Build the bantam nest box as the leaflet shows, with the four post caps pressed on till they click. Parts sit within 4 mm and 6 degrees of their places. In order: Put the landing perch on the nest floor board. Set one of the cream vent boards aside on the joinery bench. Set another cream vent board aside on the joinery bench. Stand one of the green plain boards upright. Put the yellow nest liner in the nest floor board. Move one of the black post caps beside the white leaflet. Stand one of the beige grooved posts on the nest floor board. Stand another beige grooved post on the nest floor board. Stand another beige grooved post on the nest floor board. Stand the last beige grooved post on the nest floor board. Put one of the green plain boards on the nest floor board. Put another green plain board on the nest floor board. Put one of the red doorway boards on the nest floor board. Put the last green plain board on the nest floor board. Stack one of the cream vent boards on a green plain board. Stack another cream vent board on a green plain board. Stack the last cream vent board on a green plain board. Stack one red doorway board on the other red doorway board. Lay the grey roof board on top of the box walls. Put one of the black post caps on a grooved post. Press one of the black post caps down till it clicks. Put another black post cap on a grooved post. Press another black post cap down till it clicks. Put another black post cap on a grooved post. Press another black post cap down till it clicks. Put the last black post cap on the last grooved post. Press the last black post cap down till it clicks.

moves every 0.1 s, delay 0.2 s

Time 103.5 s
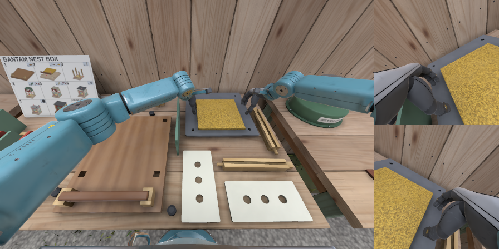C547 R577602373478597500511502599059t515510624i524584625m507584625e615535285 L511603372523597501513498401059t515491624i524416625m507416625e445554302 E500548

R501515499 L499515499
R500515499 L500514500
R500512500 L500513500
R500509500 L501510499
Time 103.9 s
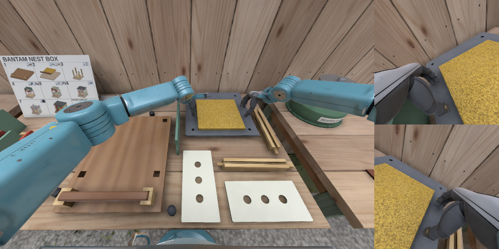C547 R577607372479598501511501599059t515510624i524584625m507584625e615536285 L510607372523597502512499401059t515491624i524416625m507416625e444555302 E500548

R500506500 L500506500
R500505500 L500504500
L500504500
Lm499499501
